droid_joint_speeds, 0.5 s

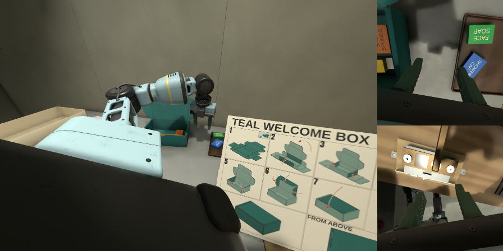R joints 157 52 -78 125 129 -106 81, 339 -213 1049, 0 1 -100, 0 -100 -1, 50. L joints 102 104 -58 108 91 -95 62, 355 603 901, 7 12 -99, 84 -54 0, 58. Torso joints 288. Base. Head 77 30. Camera 170 88 1214, 19 85 -50, 98 -22 0

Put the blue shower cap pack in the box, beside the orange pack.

[0.00, 0.00, 0.00, 0.00, 0.00, 0.00, 0.00, 0.55, -0.07, -0.33, 0.05, 0.02, -0.11, 0.04, -0.29, 0.48, 0.000, 0.000, 0.000, 0.000, 0.00, 0.00]
